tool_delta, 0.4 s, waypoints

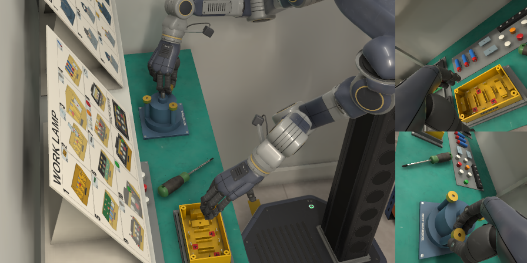R -47 1266 1462, 1 100 1, -38 1 -92, 14, tips 21 31 123, 24 61 124, 6 60 124, -10 41 58, -21 40 53. L 109 1207 985, 0 100 0, 96 0 27, 96, tips 15 12 123, 21 -106 124, 4 -106 125, -13 -107 122, -28 -104 102. Base. Camera 2146, 2 70 71, 100 -3 0

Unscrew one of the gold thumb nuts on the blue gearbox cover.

R494498500500499398486t491508498i498492498m500496499r500501498l500501499 L501499500500500500500 B500500500
